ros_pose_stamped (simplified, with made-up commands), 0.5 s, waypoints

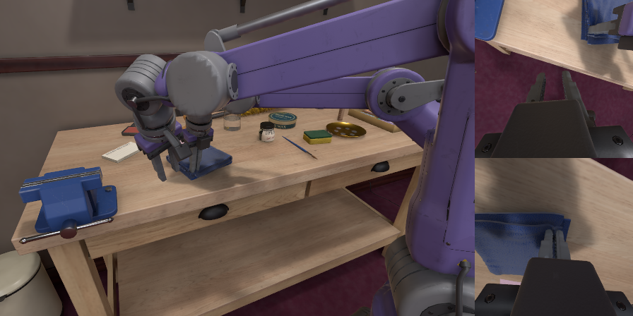R 535 277 909, 24 4 -97, -13 99 0, 3. L 405 393 1000, 39 -18 -90, 20 -94 28, 26. Camera -99 538 1307, 74 -48 -47, -54 -84 1
right_pose: {position: {x: 0.5355, y: 0.2765, z: 0.9088}, orientation: {x: -0.063, y: 0.991, z: 0.010, w: 0.121}}
right_gripper: {position: 0.0034}
left_pose: {position: {x: 0.4047, y: 0.3933, z: 1.0004}, orientation: {x: 0.967, y: 0.128, z: 0.186, w: 0.118}}
left_gripper: {position: 0.0259}

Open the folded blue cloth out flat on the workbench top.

right_pose: {position: {x: 0.5368, y: 0.2731, z: 0.9123}, orientation: {x: -0.063, y: 0.991, z: 0.010, w: 0.121}}
right_gripper: {position: 0.0012}
